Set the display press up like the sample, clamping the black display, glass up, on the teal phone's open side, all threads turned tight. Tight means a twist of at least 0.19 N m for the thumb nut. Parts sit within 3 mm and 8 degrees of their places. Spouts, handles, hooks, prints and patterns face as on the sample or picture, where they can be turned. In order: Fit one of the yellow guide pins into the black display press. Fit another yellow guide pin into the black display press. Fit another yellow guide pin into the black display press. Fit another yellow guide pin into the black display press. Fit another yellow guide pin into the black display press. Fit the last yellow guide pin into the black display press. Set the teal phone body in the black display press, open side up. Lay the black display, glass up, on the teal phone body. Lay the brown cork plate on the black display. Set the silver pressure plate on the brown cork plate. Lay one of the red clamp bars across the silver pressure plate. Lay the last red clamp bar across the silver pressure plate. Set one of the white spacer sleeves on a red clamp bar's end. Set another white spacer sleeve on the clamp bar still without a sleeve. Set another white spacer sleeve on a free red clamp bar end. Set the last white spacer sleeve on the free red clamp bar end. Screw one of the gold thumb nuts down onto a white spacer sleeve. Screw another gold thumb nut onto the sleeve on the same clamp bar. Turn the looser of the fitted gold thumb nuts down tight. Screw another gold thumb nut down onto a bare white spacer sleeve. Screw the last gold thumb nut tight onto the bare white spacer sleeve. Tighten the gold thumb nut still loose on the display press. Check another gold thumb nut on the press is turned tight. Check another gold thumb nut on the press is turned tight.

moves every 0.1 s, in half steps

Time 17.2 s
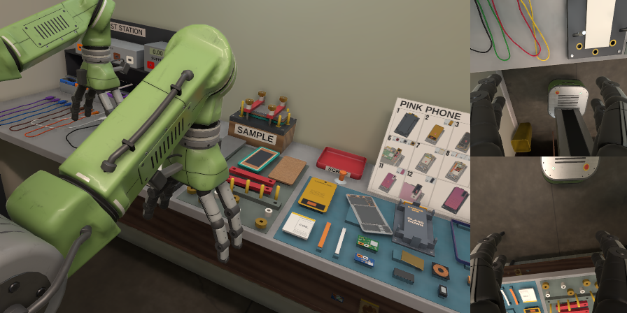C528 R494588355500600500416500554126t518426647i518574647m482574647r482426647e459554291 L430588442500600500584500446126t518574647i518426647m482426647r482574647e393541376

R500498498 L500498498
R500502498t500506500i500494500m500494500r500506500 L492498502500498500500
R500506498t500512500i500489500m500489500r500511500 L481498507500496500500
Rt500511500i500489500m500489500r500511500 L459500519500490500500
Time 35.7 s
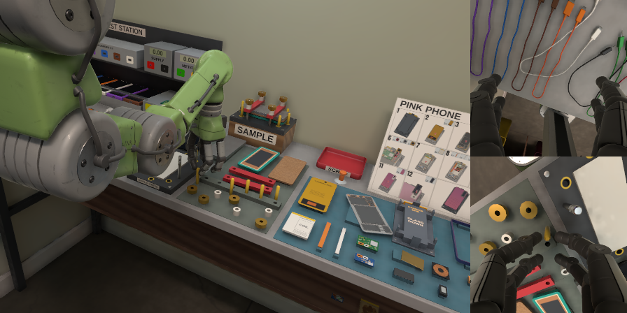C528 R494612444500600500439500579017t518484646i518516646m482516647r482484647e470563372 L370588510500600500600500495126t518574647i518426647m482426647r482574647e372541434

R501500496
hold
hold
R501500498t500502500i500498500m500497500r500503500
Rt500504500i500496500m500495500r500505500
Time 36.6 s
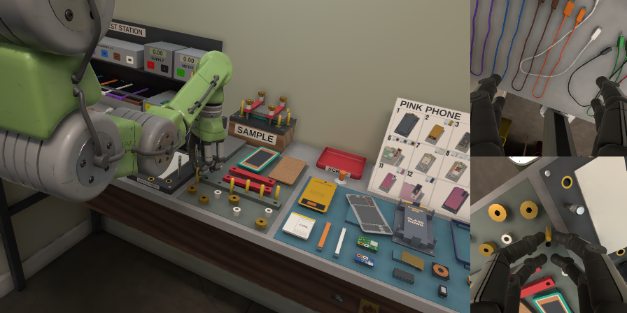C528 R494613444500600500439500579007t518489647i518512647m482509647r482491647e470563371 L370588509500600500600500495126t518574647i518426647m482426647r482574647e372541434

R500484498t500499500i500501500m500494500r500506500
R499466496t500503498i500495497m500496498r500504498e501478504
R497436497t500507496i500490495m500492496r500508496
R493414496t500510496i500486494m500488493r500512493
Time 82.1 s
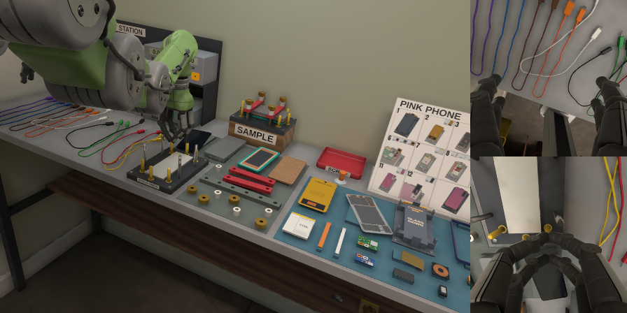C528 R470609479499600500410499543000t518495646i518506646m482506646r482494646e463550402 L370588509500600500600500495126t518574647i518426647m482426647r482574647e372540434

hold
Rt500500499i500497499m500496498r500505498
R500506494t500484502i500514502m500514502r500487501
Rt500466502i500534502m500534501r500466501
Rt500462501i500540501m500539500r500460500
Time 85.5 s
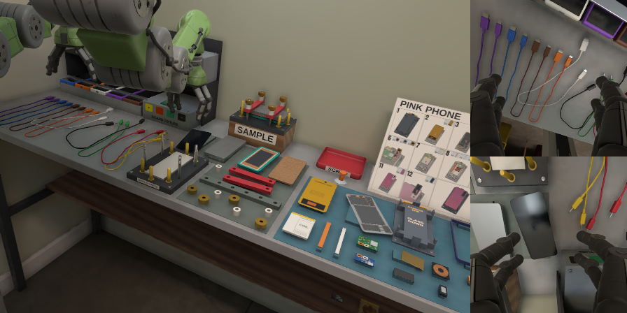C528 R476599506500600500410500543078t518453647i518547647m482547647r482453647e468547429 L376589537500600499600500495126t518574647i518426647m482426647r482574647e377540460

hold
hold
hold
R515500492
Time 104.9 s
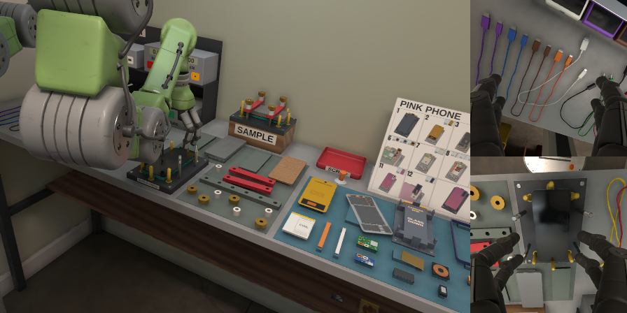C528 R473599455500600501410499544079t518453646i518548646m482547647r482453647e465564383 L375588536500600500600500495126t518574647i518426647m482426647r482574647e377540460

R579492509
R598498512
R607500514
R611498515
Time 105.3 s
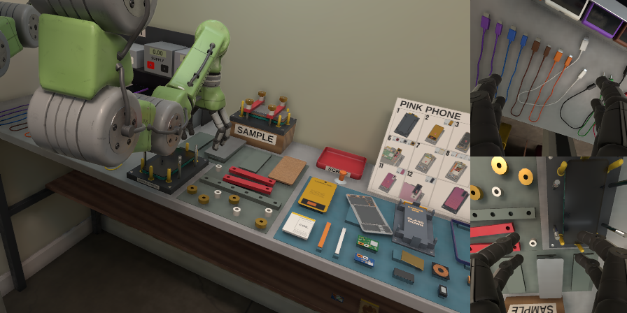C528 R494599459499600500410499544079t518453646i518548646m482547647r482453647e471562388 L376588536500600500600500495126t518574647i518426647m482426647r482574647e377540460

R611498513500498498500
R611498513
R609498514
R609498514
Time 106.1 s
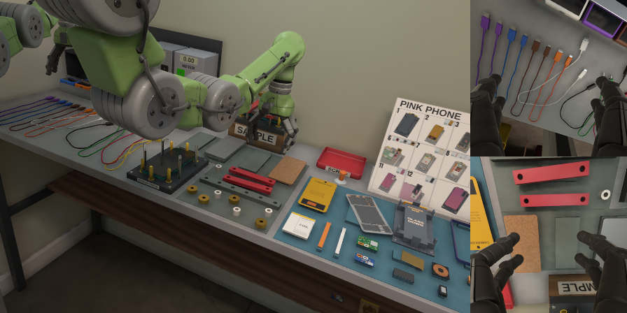C528 R540602466499600499410499544079t518453646i518548646m482547647r482453647e494554404 L375588536500600500600500495126t518574647i518426647m482426647r482574647e377540460

R600558514
R577556510
R549540506
R521520503
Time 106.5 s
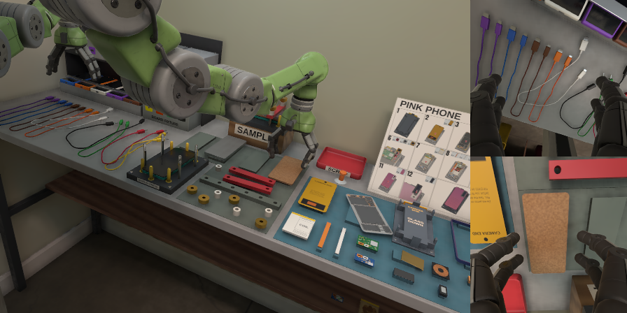C528 R554612468499600499410499544079t518453646i518548646m482547647r482453647e505550409 L376588536500600500600500495126t518574647i518426647m482426647r482574647e377540460

R504506499
hold
hold
hold
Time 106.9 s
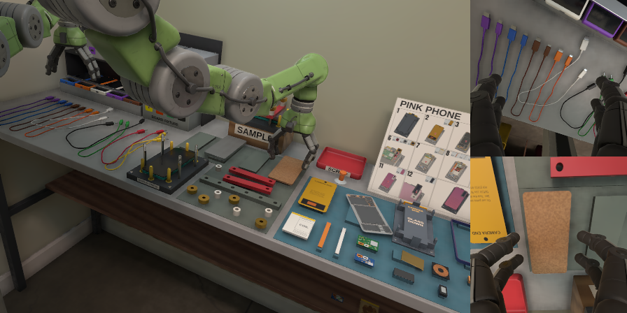C528 R554612468500600500410500544079t518453646i518548646m482547647r482453647e505551409 L375588536500600500600500495126t518574647i518426647m482426647r482574647e377540460

hold
R500500500
hold
hold
hold
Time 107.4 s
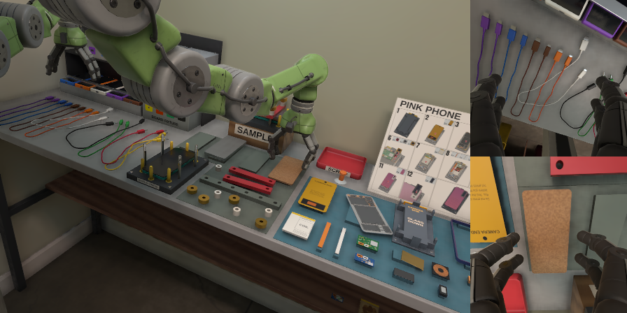C528 R555612469500600500410500544079t518453646i518548646m482547647r482453647e505551409 L376588536500600500600500495126t518574647i518426647m482426647r482574647e377540460

R499512496
R499524496
R499530496
R499528496
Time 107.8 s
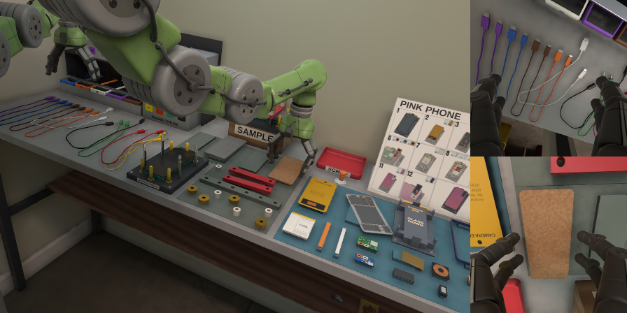C528 R554617469500600500410500544079t518453646i518548646m482547647r482453647e505552409 L375588536500600500600500495126t518574647i518426647m482426647r482574647e377540460

R499520496
R500510498
R500502498
hold
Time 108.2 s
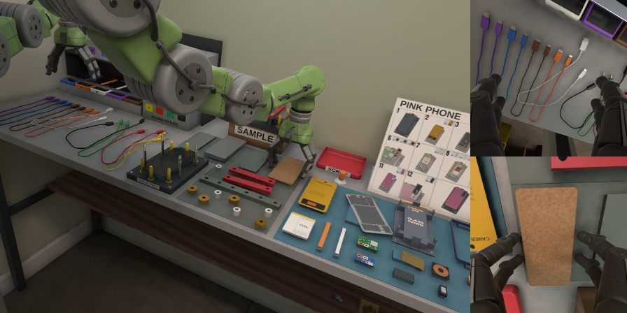C528 R555620469500600500410500544079t518453646i518548646m482547647r482453647e505552409 L375588536500600500600500495126t518574647i518426647m482426647r482574647e377540460

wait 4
R499498496
hold
hold
R499498496t500504500i500497500m500497500r500503500
R499500496t500506500i500495500m500495500r500505500
Ri500495500m500495500
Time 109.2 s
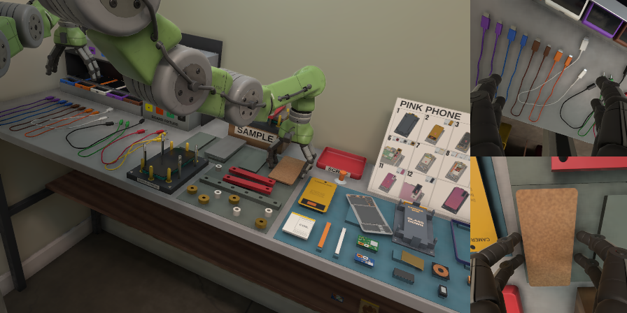C528 R555620468500600500410500544074t518456646i518546646m482545647r482455647e505552409 L375588536500600500600500495126t518574647i518426647m482426647r482574647e377540460

Rt500505500i500495500m500495500r500505500
Rt500499500i500499500m500499500r500505500
Rt500501500i500497500m500497500r500503500
Rt500506499i500490499m500490499r500509499
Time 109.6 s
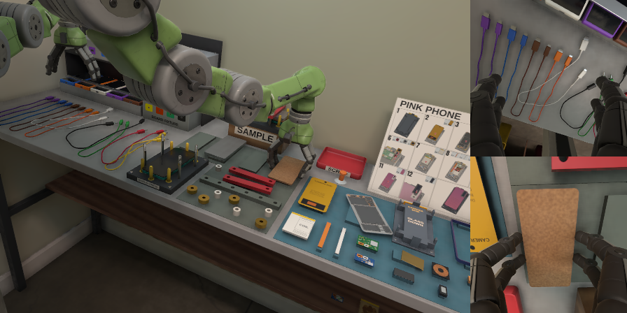C528 R555620468500600500410500544071t518457647i518544647m482544647r482458647e505552409 L375588536500600500600500495126t518574647i518426647m482426647r482574647e377540460

R497496497t500512499i500483498m500483498r500516498
R488482495t500513499i500481498m500481498r500519498
R473464492i500482498m500482498
R448436488
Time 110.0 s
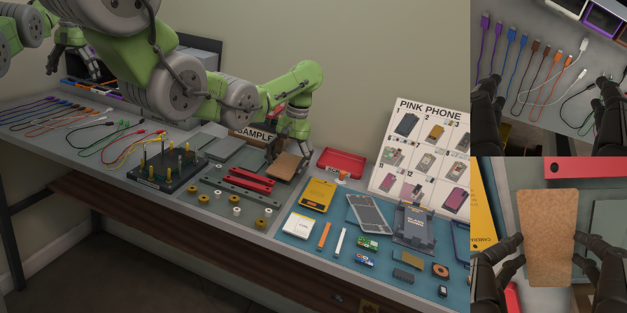C528 R551615468500600500410500544067t518459647i518542646m482542646r482459647e503554408 L376588536500600500600500495126t518574647i518426647m482426647r482574647e377540460

R424416484r500518497
R405416483
R397434483
R395462483
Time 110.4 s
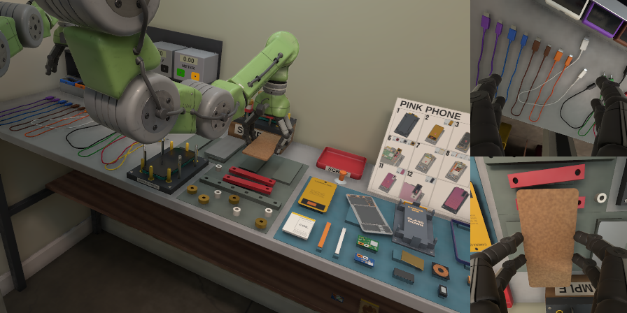C528 R531600465501600501410500544067t518459647i518542646m482542646r482459647e492558402 L375588536500600500600500495126t518574647i518426647m482426647r482574647e377540460

R395484483
R394498481
R394500481
R394500481
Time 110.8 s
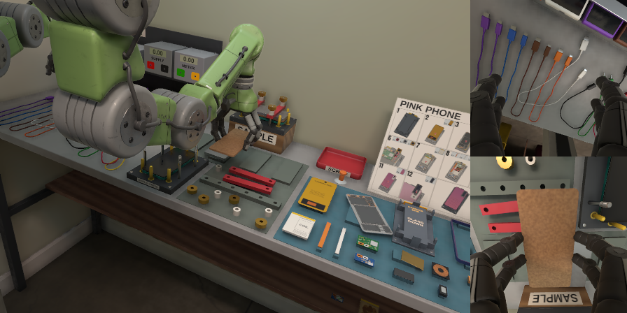C528 R510599461501600501410500544067t518459647i518542646m482542646r482459647e480561395 L375588536500600500600500495126t518574647i518426647m482426647r482574647e377540460

R394500481
R394500481
R394500481
R396500481
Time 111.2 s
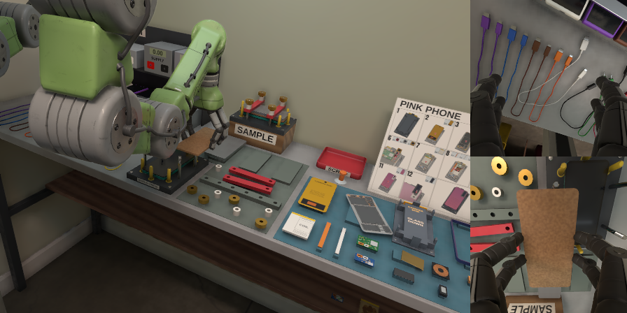C528 R487599458501600501410500544067t518459647i518542646m482542646r482459647e470564388 L375588536500600500600500495126t518574647i518426647m482426647r482574647e377540460

R401500482
R416500484
R435504488
R461516491
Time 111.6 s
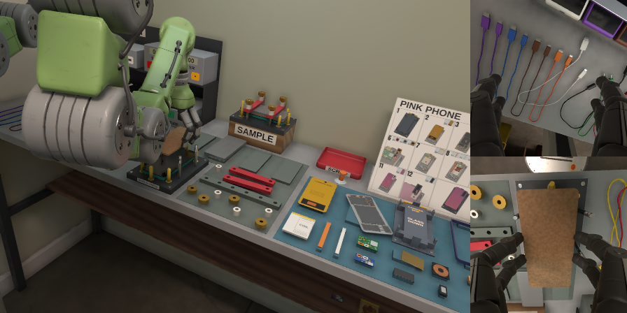C528 R471599455501600500410500544067t518459647i518542646m482542646r482459647e464565384 L375588536500600500600500495126t518574647i518426647m482426647r482574647e377540460

R482530494
R497534497
R501532498
R501520498
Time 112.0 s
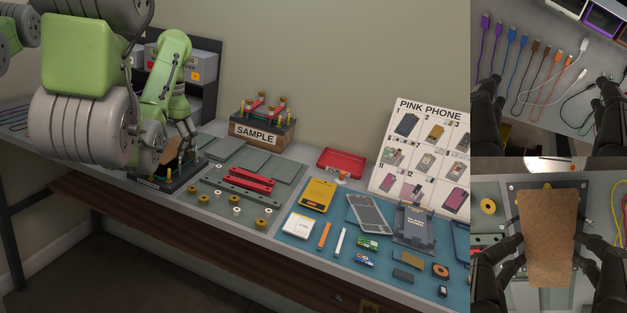C528 R470607455500600500410500544067t518459647i518542646m482542646r482459647e464570383 L376588536500600500600500495126t518574647i518426647m482426647r482574647e377540460

hold
hold
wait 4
R503500497
hold
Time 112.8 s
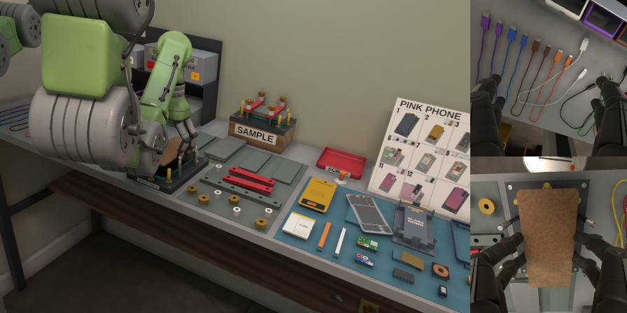C528 R470607455500600500410500544067t518459647i518542646m482542646r482459647e464571383 L375588536500600500600500495126t518574647i518426647m482426647r482574647e377540460

R501498498
hold
hold
R500506498
R500514498500498500500
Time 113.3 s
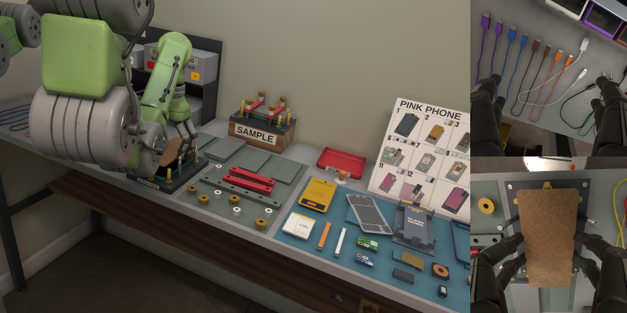C528 R470608455500600500410500544067t518459647i518542646m482542646r482459647e464571383 L375588536500600500600500495126t518574647i518426647m482426647r482574647e377540460

R500516498
R501512498e500504498
R501510498e501500496
R501514496e501502496
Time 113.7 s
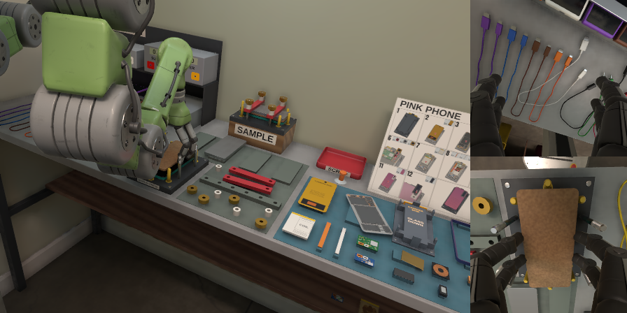C528 R470611455500600500410500543067t518459647i518542646m482542646r482459647e464572382 L375588536500600500600500495126t518574647i518426647m482426647r482574647e377540460

R499520496e501506496
R500522498e499508496
R500516498e499506496
R501508498e500502498
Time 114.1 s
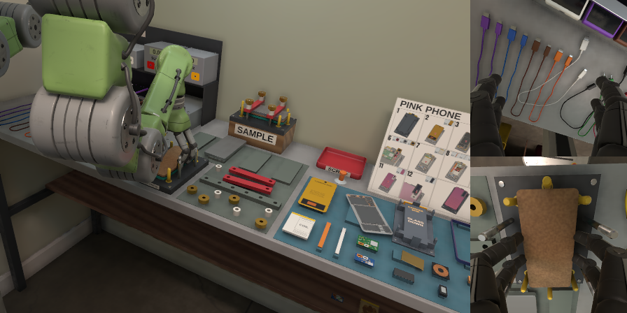C528 R470615455500600500410500543067t518459647i518542646m482542646r482459647e464573381 L375588536500600500600500495126t518574647i518426647m482426647r482574647e377540460

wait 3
Rt500506499i500491499m500491499r500509499
Rt500501500i500500501m500499500r500500501
R500498498t500499500i500501500m500501500r500499500
Rt500498500i500501500m500502500r500499500
Rt500498500i500502500m500502500r500498500
R501496496t500497500i500502500m500503500r500498500
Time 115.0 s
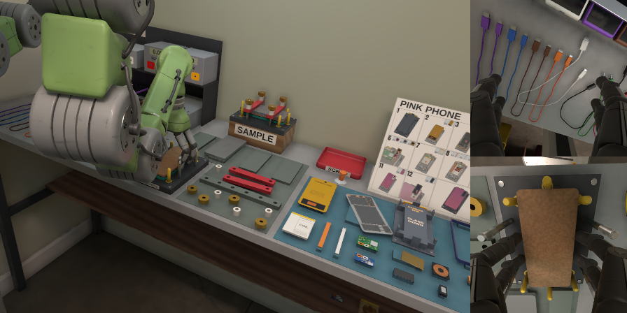C528 R470615455500600500410500543072t518456647i518544646m482544646r482456647e464573381 L375588536500600500600500495126t518574647i518426647m482426647r482574647e377540460

R501482496t500496500i500504500m500504500r500496500
R501466498i500503500m500503500
R501442498i500502500
R500424498
